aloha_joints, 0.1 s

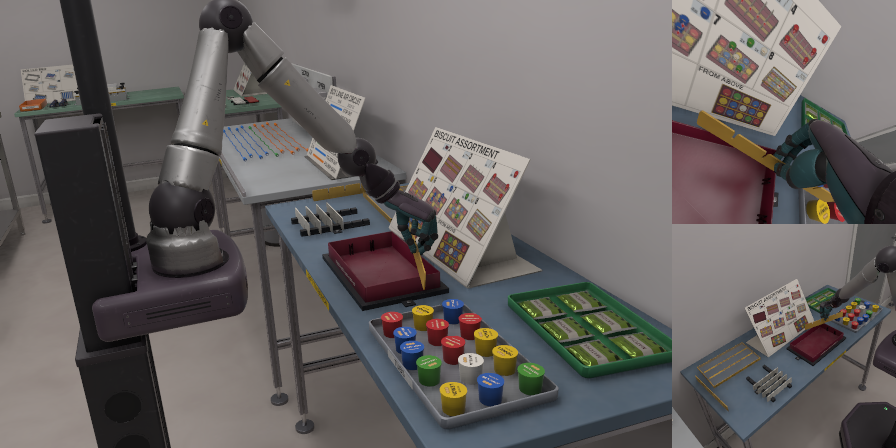R joints -40 30 -39 119 12 3 18, 525 24 953, 0 -1 -100, 95 -32 1, 0, tips 15 40 124, 24 52 126, 5 53 125, -10 43 56, -22 42 51. Torso joints 710. Base. Camera 30 -1115 1460, 26 91 -34, 95 -30 -7
[-0.705, 0.532, -0.676, 2.077, 0.217, 0.052, 0.306, 0.00, 0.015, 0.040, 0.124, 0.024, 0.052, 0.126, 0.005, 0.053, 0.125, -0.010, 0.043, 0.056, -0.022, 0.042, 0.051, 0.710, 0.000, 0.000, 0.000]

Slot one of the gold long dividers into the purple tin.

[-0.786, 0.507, -0.587, 2.080, 0.188, 0.031, 0.274, 0.00, 0.017, 0.057, 0.118, 0.022, 0.043, 0.123, 0.005, 0.045, 0.121, -0.010, 0.043, 0.055, -0.022, 0.042, 0.051, 0.710, 0.000, 0.000, 0.000]
